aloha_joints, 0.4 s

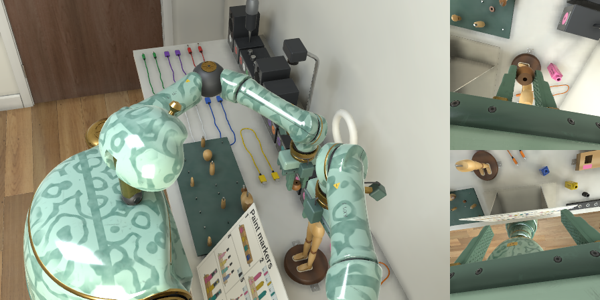R joints 136 33 -101 103 -94 115 -150, 412 -131 455, 0 0 -100, 0 -100 0, 110. L joints 101 32 -95 91 127 -106 -2, 517 151 256, 0 0 -100, 100 -8 0, 27. Torso joints 338. Base. Camera 1 -619 1322, 26 64 -72, 94 -33 4
[1.771, 0.554, -1.661, 1.587, 2.222, -1.849, -0.035, 0.25, 2.374, 0.573, -1.761, 1.795, -1.642, 2.012, -2.625, 1.00, 0.338, 0.000, 0.000, 0.000]

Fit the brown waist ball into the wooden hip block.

[1.848, 0.294, -1.652, 1.372, 2.329, -1.904, 0.036, 0.00, 2.374, 0.573, -1.761, 1.794, -1.641, 2.012, -2.624, 1.00, 0.338, 0.000, 0.000, 0.000]
